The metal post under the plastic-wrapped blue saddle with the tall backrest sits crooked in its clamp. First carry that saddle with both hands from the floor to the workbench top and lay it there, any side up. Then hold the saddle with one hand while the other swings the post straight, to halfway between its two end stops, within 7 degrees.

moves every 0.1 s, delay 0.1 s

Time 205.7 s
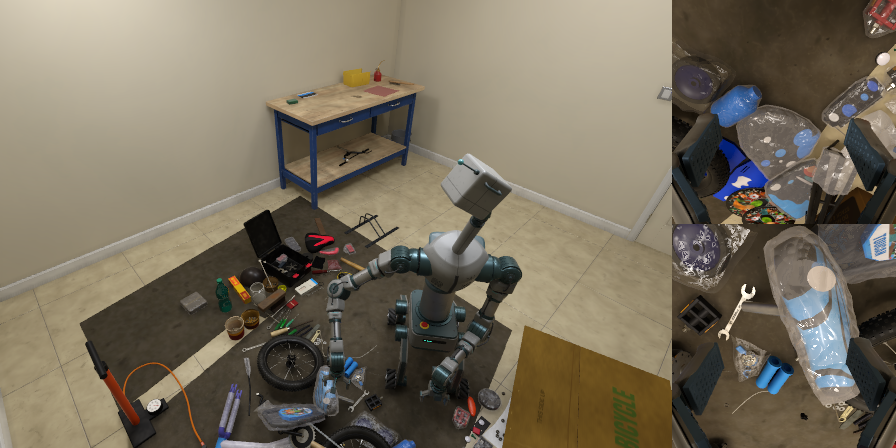C536 R504924493500600501401500514096e506828561 L616918470500600500599500485096e673859526

hold
B499500496
B496498486
R500500501 B492496473
R500500501 B489495461
L500500501 B486494449
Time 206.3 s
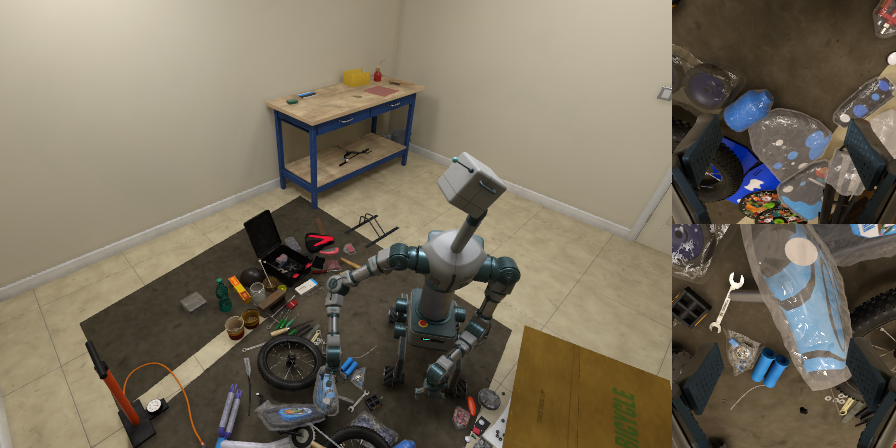C536 R497924506500600501402500522096e504828574 L606918475500600500598500478096e668859526

B483493439
B480492433
B479492428
B479492426
B479492426
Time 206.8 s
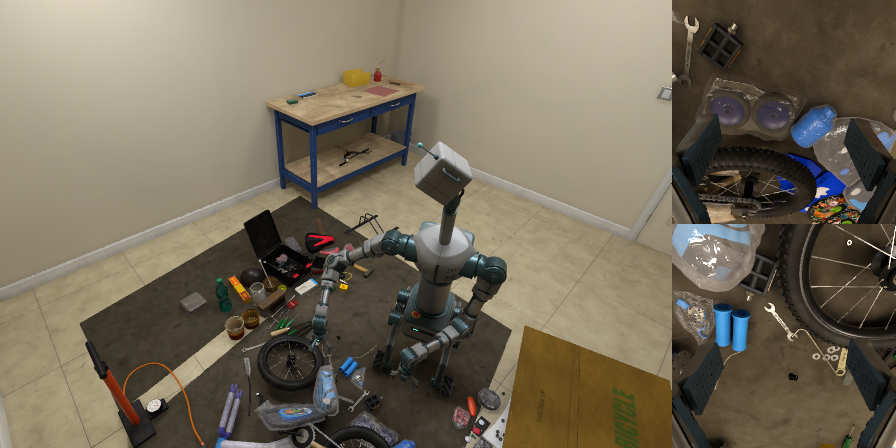C536 R480924555501600501411501546096e505828619 L578918497500600500589500454096e651859531

B479492430
B482493437
B485494445
B487495455
B490496467
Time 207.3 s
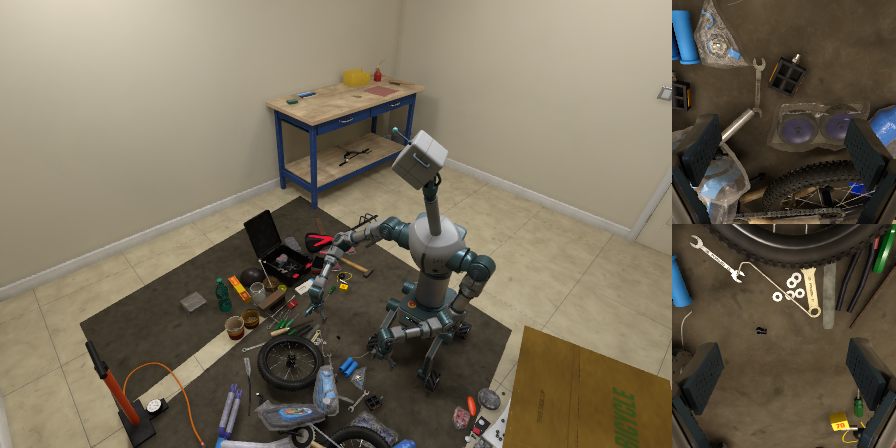C536 R477924601501600500424501565096e515828658 L559918522500600500576500435096e638859539

B494497480
B500500490
B509504488
B520509475
B532514460
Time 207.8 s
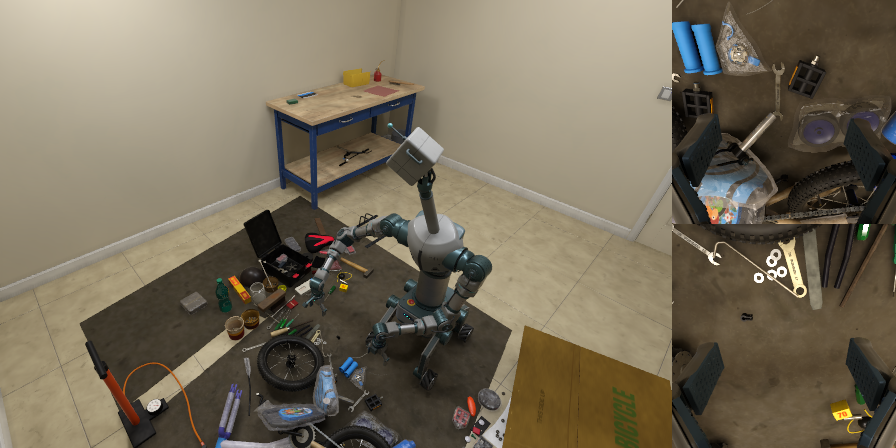C536 R476924611501600500429500570096e519828664 L553918526500600500571500429096e633859537

B542518447
B550520437
B553521432
B554521432
B550520436
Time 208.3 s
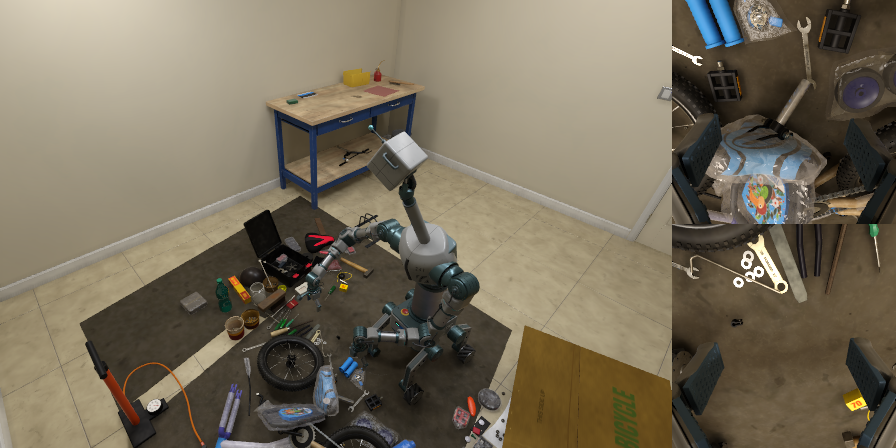C536 R470924622501600500447500585096e524828664 L525918521500600500552500415096e605859514

B544518443
B535515454
B524510468
B512505484
hold
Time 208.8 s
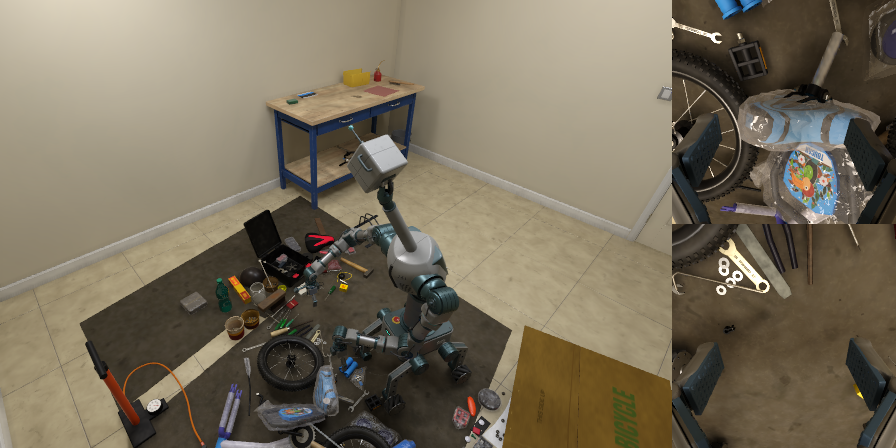C536 R468924630501600500461500592096e527828664 L506918522500600500539500408096e585859503

hold
hold
hold
hold
hold
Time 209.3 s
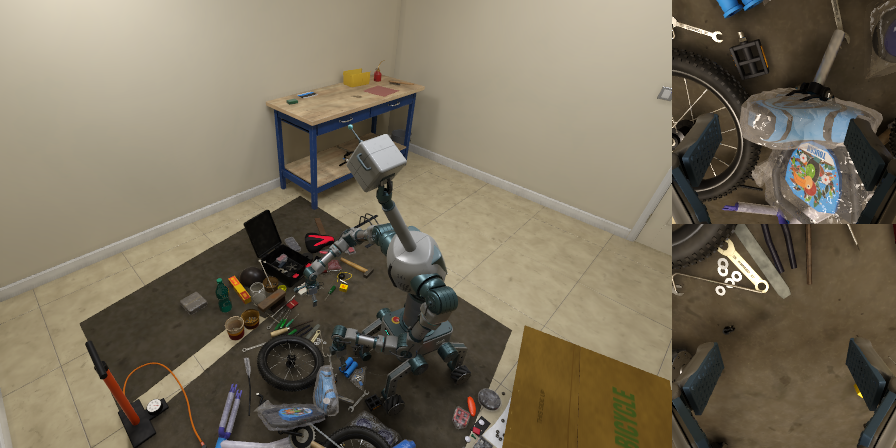C536 R468924630501600500461500592096e527828664 L506918523500600500539500408096e584859503

hold
R502499492499496502500 L501501497501497500500
R504499484497493504500 L501501494503493501500
R507500477495489505500 L500501491505490501500
R508500473494487506500 L500501489505488501500
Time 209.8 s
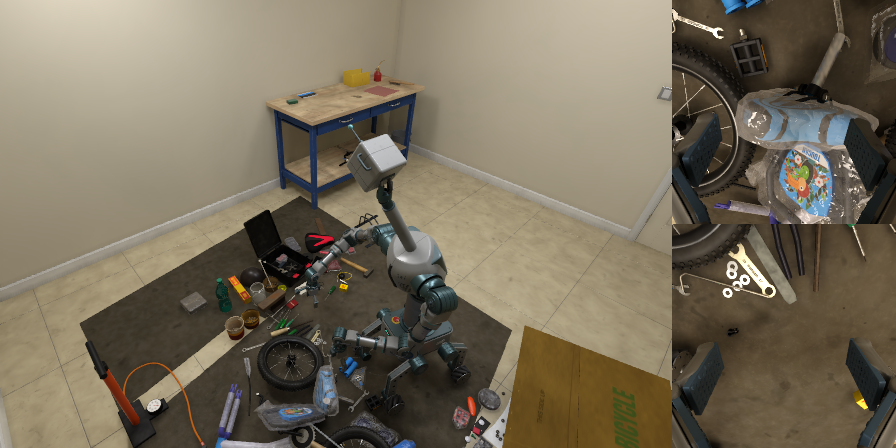C536 R469924624496600496452502587096e528828664 L506918520499600504547504412096e586859503

R508499470493486506500 L501502488505487501500
R508499468493485507500 L501502488506486501500
R509499467493484507500 L500502487506486501500
R509499468493484507500 L500501488506486501500
R508499468493485507500 L501502488506486501500
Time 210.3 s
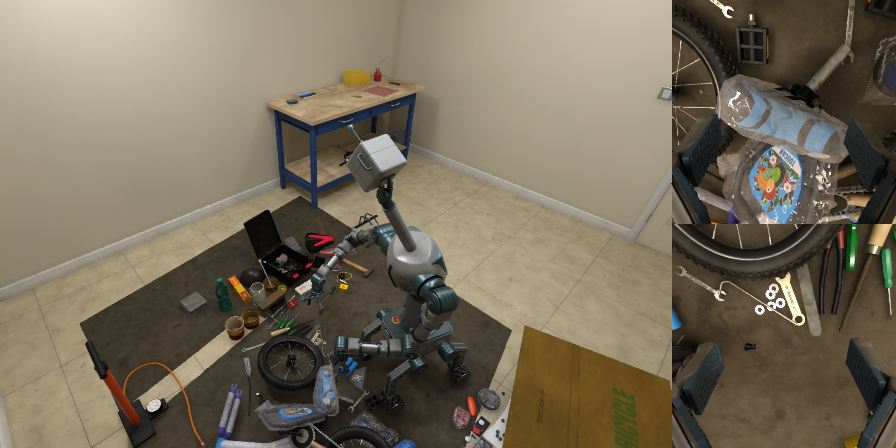C536 R473924608488598482430505572096e530830664 L506919514496599514566513426096e588860502

R508500468493485507500 L501502488506486501500
R508500468492485507500 L500502488505486501500
R508499468492485507500 L500502488505486501500
R509500468493485507500 L501502488506486501500
R509500468493485507500 L501502487506486501500
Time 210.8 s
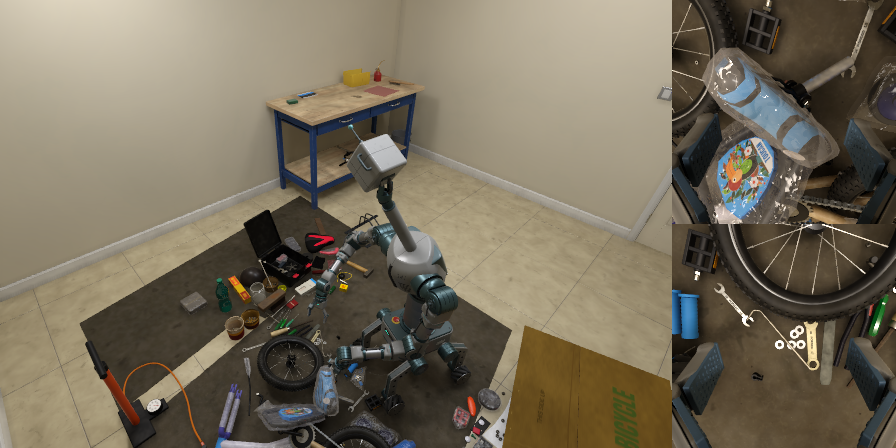C536 R477924589483591463411502546096e532833661 L506920507489596524585522451096e592861503

R509500468493485507500 L500502487506486501500
R509501468493485507500 L500502488505486501500
R509501468493484507500 L500503488505486501500
R509501469493484507500 L501503488506486501500
R510501468493485507500 L501503488506486501500
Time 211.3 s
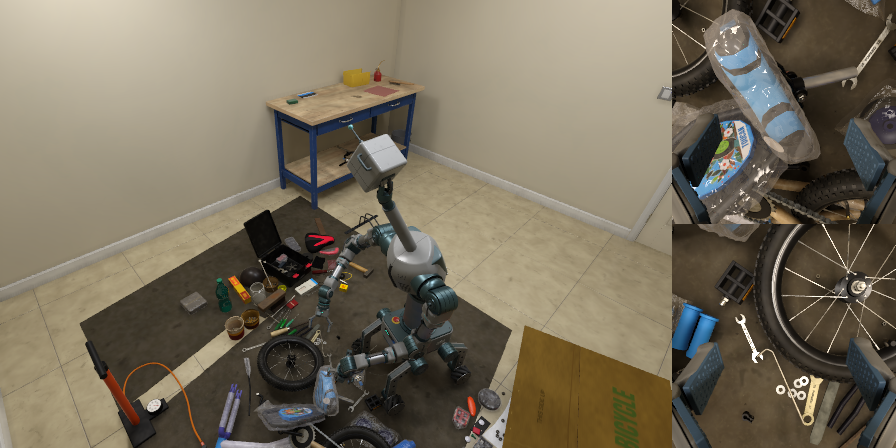C536 R481924573484584448402494520096e530837657 L506921501481594530593527475096e594861504

R510502468493485507500 L500503488506486501500
R509502468493485507500 L500503487506486501500
R509503468493485506500 L500504488505486501500
R510504467493485506500 L499505488505486501500
R510505465493485507500 L498507489506487501500
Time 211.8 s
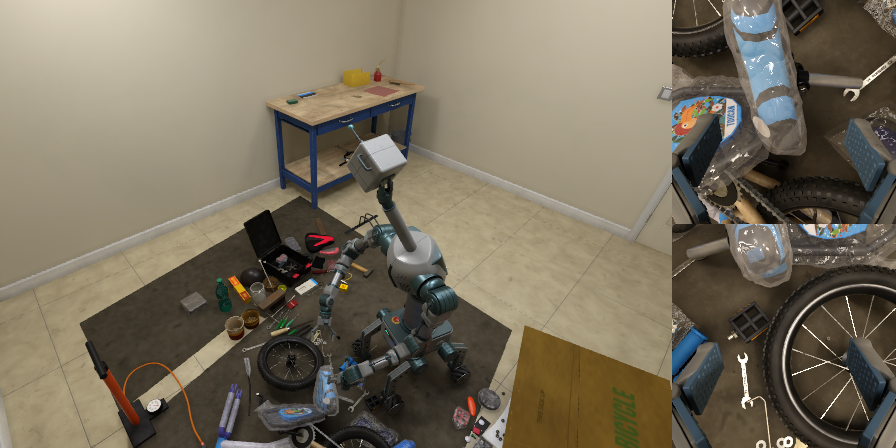C536 R486925555491575434402483494096e526840649 L506922494471590534596529504096e595861506

R510509461494485507500 L496512492506487501500
R508514459494486507500 L494518495505488501500
R505519463496491504500 L491525502503492501500
R503521471 L489528508
R502514483 L493518508
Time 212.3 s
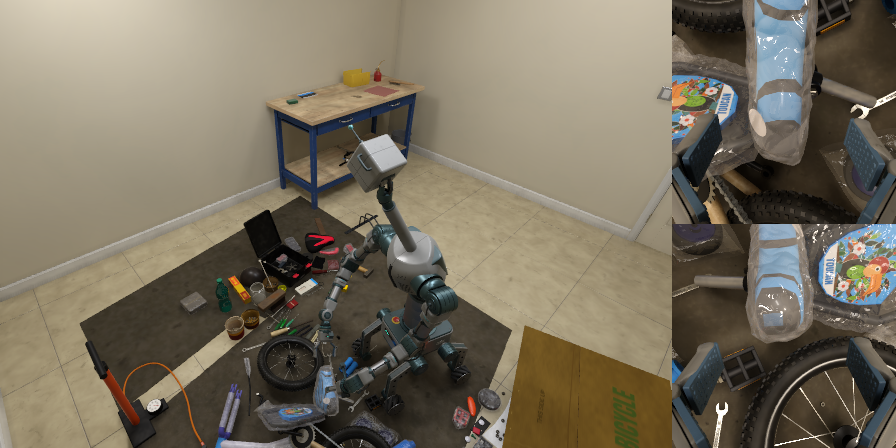C536 R490934534500567426407472475096e525850628 L501934493463586535592529526096e590860506

L498505503499500500500
L500500500
hold
hold
hold
R501506492 L497507503
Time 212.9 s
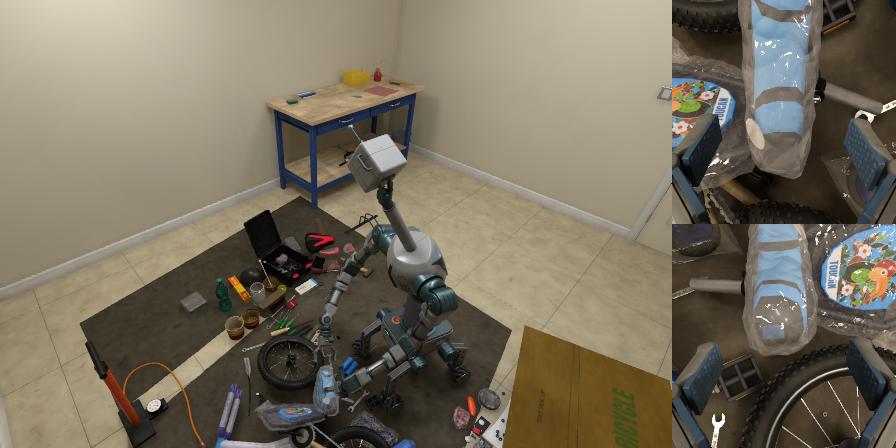C536 R490935532500567426407472475096e525851626 L500935493464586535592529526096e589860506

R501512484500500501500 L492514506
R501516478 L489519508501500501500
R500518477501500501500 L489522509
R501517479 L490521509
R500514483 L492517508
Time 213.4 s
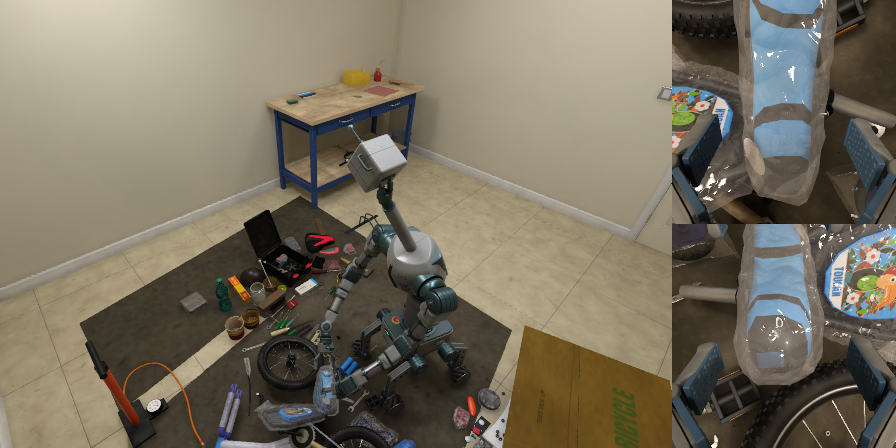C536 R490943522499567426408471474096e527855610 L495945497463586536592529526096e580858503

R501513486 L493516507
R501512487 L494515506
R501508492 L497509503
hold
hold
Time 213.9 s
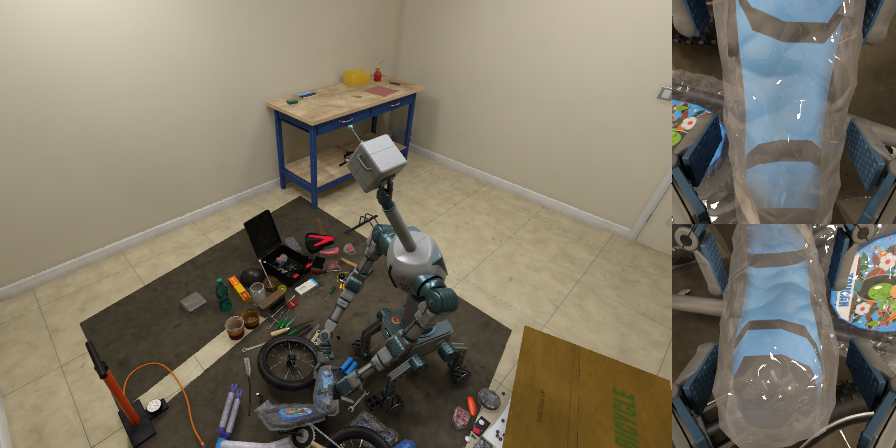C536 R490949516499567426408471474096e528855598 L492952500463586535592529526096e573855499

R500499500500500500460 L501499501500500500460
R500499500500500500460 L501500501500500500460
R501499500500500500460 L501500500500500500460
R501500501500500500460 L502500500500500500460
R499499499500500500460 L503501501500501500490
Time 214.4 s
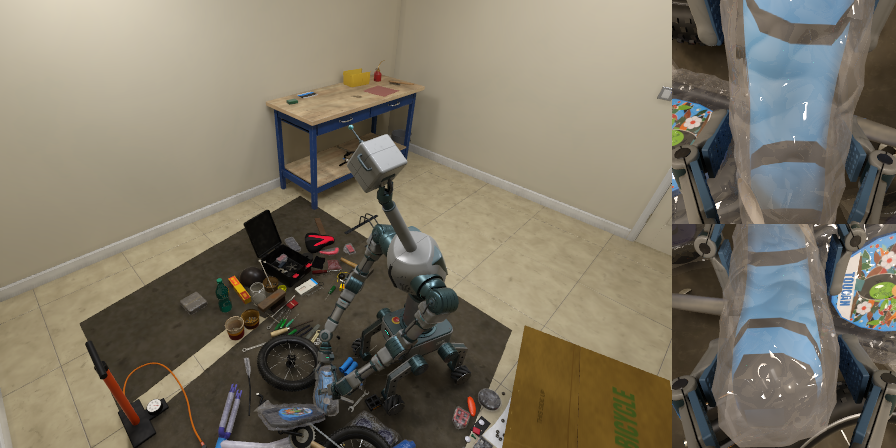C536 R490949517499567426408471475077e528855599 L492951500463586535592529526081e572855499

R499500498500500500490 L503501500500501500490
R500500498501499499490 L503501500500501500490
R500500498501499499490
hold
hold
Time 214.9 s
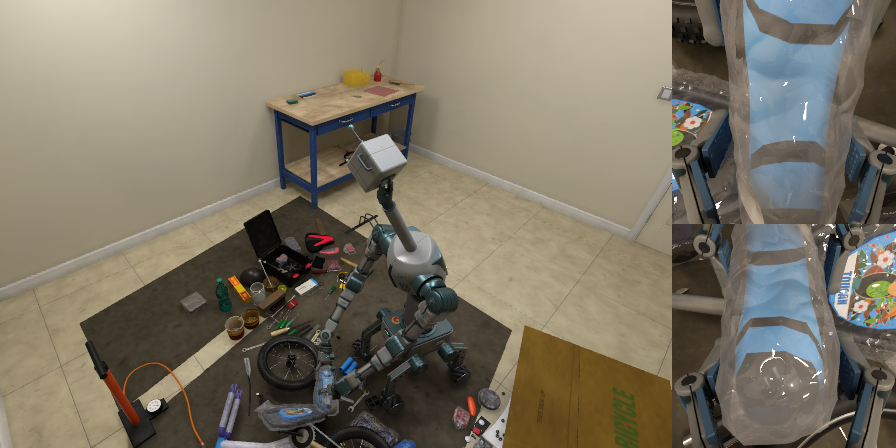C536 R490949517498567426408470475076e529856599 L492951500463586535592529526080e572855499

hold
hold
R499488498 L503489500
R499474498 L503475500
R496458498e475487537 L500459500
R498448499500500502500e473482539 L500450500500502503500e526507512
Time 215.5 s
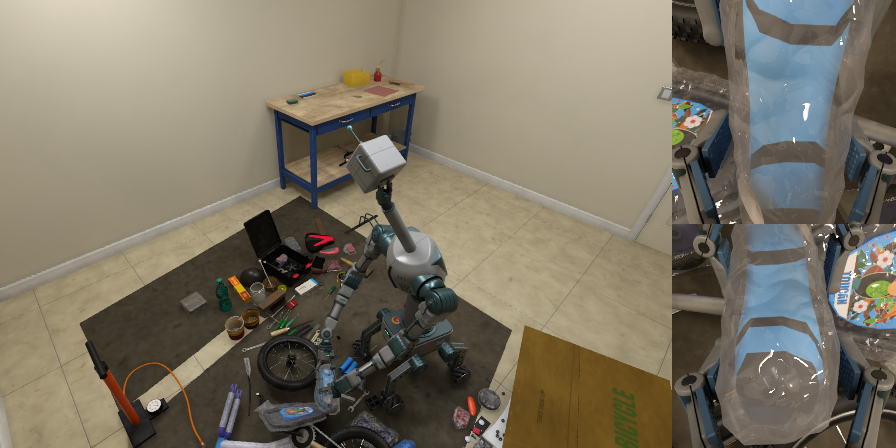C536 R490940516499569427407472474076e523853610 L492942499464587535592527528080e579857504

R500445500501500501500 L502447501502502503500e524507503
R501443499501499501500 L503445501503503503500e518505501
R503443499501500500500 L504446501504503503500
R503444498501500500500 L504447500505503503500
R503445497502500500500 L505448498506503503500e507502492
